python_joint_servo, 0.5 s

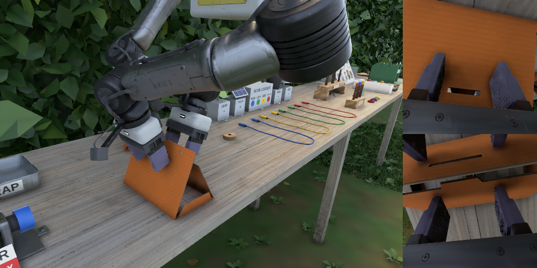R joints 41 -1 -100 97 16 -91 94, 298 134 91, 40 6 -91, 15 -99 0, 60. L joints 55 36 -92 98 79 -79 -109, 379 145 103, -36 -5 -93, 15 -99 0, 60. Torso joints 506. Base. Camera 634 655 377, -57 -74 -35, -80 60 5
right.servo_j([0.714, -0.012, -1.747, 1.693, 0.288, -1.584, 1.638])
right.gripper.move(0.060)
left.servo_j([0.961, 0.625, -1.614, 1.712, 1.377, -1.373, -1.898])
left.gripper.move(0.060)
torso.move(0.506)
base.move(0.000, 0.000, 0.000)

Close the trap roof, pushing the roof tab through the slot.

right.servo_j([0.708, -0.015, -1.768, 1.674, 0.243, -1.564, 1.646])
left.servo_j([0.950, 0.624, -1.612, 1.692, 1.395, -1.370, -1.921])
